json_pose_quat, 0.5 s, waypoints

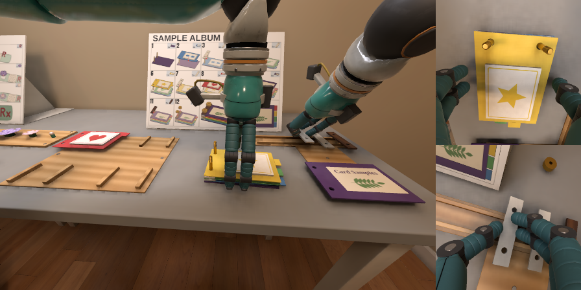R 526 -235 37, 59 -7 -80, 18 -96 21, 12, tips 0 -15 145, 12 11 146, -12 16 147. L 422 -52 27, -1 0 -100, 99 -15 -1, 104, tips 0 64 145, 12 -57 147, -12 -57 147. Base. Head -3 30. Camera 198 -5 189, 87 -4 -50, -5 -100 0
{"right": {"position": [0.526, -0.235, 0.037], "rotation": [0.074, 0.942, 0.117, 0.305], "gripper": 0.012, "thumb": [0.000, -0.015, 0.145], "index": [0.012, 0.011, 0.146], "middle": [-0.012, 0.016, 0.147]}, "left": {"position": [0.422, -0.052, 0.027], "rotation": [0.004, -0.759, -0.651, 0.002], "gripper": 0.104, "thumb": [0.000, 0.064, 0.145], "index": [0.012, -0.057, 0.147], "middle": [-0.012, -0.057, 0.147]}, "base": [0.000, 0.000, 0.000], "head": [-0.052, 0.522]}

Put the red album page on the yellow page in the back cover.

{"right": {"position": [0.503, -0.178, 0.079], "rotation": [0.075, 0.943, 0.112, 0.305], "gripper": 0.000, "thumb": [0.000, -0.013, 0.145], "middle": [-0.012, 0.012, 0.145]}, "left": {"position": [0.432, -0.028, 0.074], "gripper": 0.117, "thumb": [0.000, 0.068, 0.145], "index": [0.012, -0.066, 0.147], "middle": [-0.012, -0.066, 0.147]}}
